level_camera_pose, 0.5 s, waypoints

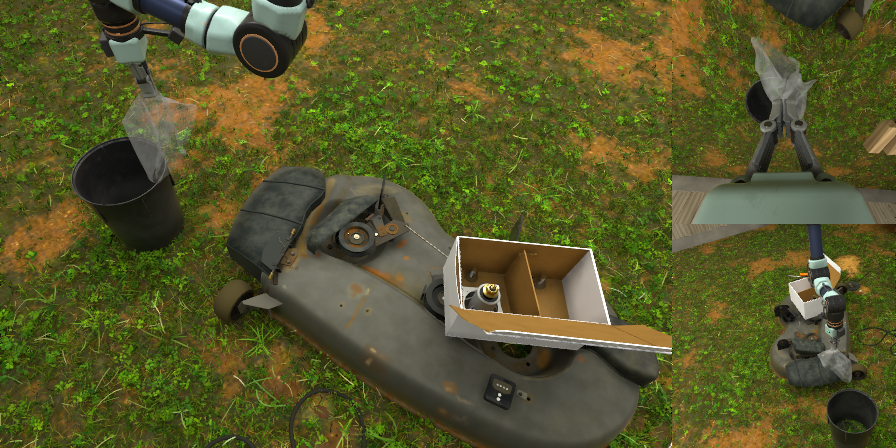R -384 613 762, 0 100 0, 15 0 -99, 2. Base. Camera 1158, 1 82 57, 100 -1 0
R404653441500600500515500401002 B500500500

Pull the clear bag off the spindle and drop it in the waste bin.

R404653441500600500515500401000 B562463515
